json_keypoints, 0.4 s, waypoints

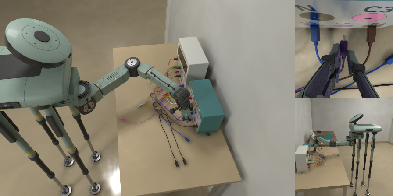R 823 -89 60, 24 0 -97, 1 -100 0, 12. Base. Camera 474 -804 1175, 9 63 -77, 99 -14 0
{"arm": {"points": [793.5, -88.8, 176.7, 822.5, -72.9, 60.2, 822.7, -104.6, 60.3]}, "base": [0.0, 0.0, 0.000]}

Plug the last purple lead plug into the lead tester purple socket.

{"arm": {"points": [801.1, -87.8, 176.5, 830.2, -77.7, 60.1, 830.4, -97.7, 60.1]}, "base": [0.2, 0.0, 0.000]}
